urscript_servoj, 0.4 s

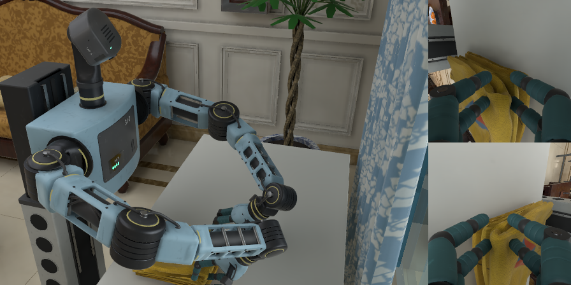R joints 85 27 -106 71 -58 105 43, 398 -155 823, -71 -1 -71, -71 0 71, 21, tips 19 -20 131, 19 17 130, -19 20 130, -19 -18 130. L joints 84 2 -109 52 -49 101 49, 396 10 823, -70 -1 -71, 71 0 -70, 21, tips 19 20 131, 19 -17 131, -19 -20 130, -19 18 130. Torso joints 621. Base. Camera 646 -902 1623, -25 84 -47, 96 28 0
servoj([1.4829, 0.4633, -1.8540, 1.2344, -1.0138, 1.8239, 0.7535]) # right
rq_move(206) # right
set_thumb([0.019, -0.020, 0.131]) # right
set_index([0.019, 0.017, 0.130]) # right
set_middle([-0.019, 0.020, 0.130]) # right
set_ring([-0.019, -0.018, 0.130]) # right
servoj([1.4717, 0.0297, -1.8947, 0.9137, -0.8555, 1.7674, 0.8490]) # left
rq_move(207) # left
set_thumb([0.019, 0.020, 0.131]) # left
set_index([0.019, -0.017, 0.131]) # left
set_middle([-0.019, -0.020, 0.130]) # left
set_ring([-0.019, 0.018, 0.130]) # left
set_torso([0.621])
set_base([0.000, 0.000, 0.0000])

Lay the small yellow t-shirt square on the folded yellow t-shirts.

servoj([1.4918, 0.4666, -1.8495, 1.2414, -1.0087, 1.8319, 0.7605]) # right
rq_move(150) # right
set_thumb([0.019, -0.031, 0.131]) # right
set_index([0.019, 0.031, 0.131]) # right
set_middle([-0.019, 0.032, 0.131]) # right
set_ring([-0.019, -0.032, 0.131]) # right
servoj([1.4804, 0.0331, -1.8901, 0.9196, -0.8519, 1.7740, 0.8542]) # left
rq_move(151) # left
set_thumb([0.019, 0.031, 0.131]) # left
set_index([0.019, -0.031, 0.131]) # left
set_middle([-0.019, -0.032, 0.131]) # left
set_ring([-0.019, 0.032, 0.131]) # left
